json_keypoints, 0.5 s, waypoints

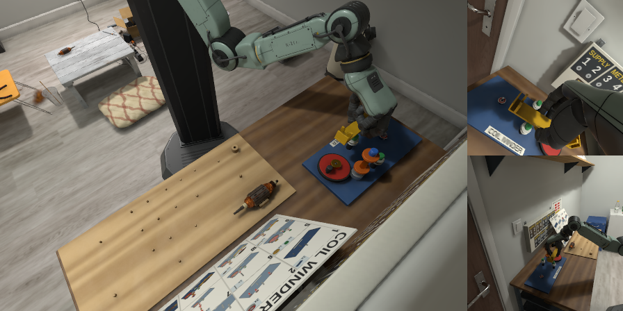R 551 441 135, 0 -1 -100, 92 40 0, 26, tips 19 31 149, 30 76 151, 8 77 150, -13 51 67. Base. Camera 902 35 673, -54 9 -84, 23 97 -5
{"arm": {"points": [551.0, 441.8, 255.3, 529.9, 431.8, 135.4, 572.5, 450.2, 135.3], "thumb": [18.7, 31.2, 148.9], "index": [30.3, 76.1, 150.6], "middle": [7.9, 77.5, 149.8], "ring": [-13.4, 51.4, 67.1]}, "base": [0.0, 0.0, 0.000]}

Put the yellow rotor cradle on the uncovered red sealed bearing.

{"arm": {"points": [541.7, 552.2, 234.7, 527.6, 545.8, 114.6, 556.9, 558.5, 114.7], "thumb": [21.0, 51.8, 143.7], "index": [28.7, 64.1, 146.8], "middle": [7.5, 69.1, 146.8], "ring": [-13.3, 50.5, 67.6]}, "base": [0.1, 0.0, 0.000]}
